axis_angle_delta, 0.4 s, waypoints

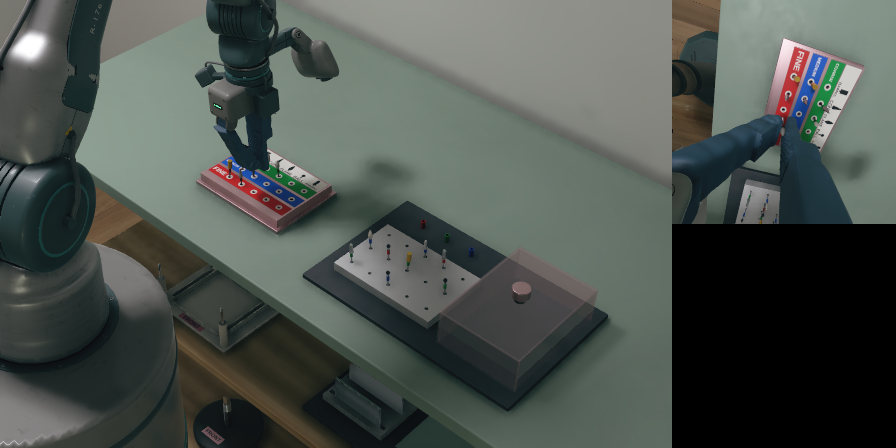R 488 79 80, 0 -6 -100, 100 -8 0, 5. Camera -487 -834 1081, 60 47 -64, 62 -78 1

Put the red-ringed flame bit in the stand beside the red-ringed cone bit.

position: 0.0 0.0 -2.8; rotation: -0.95 -0.26 -0.19 0.3; gripper: 0.0
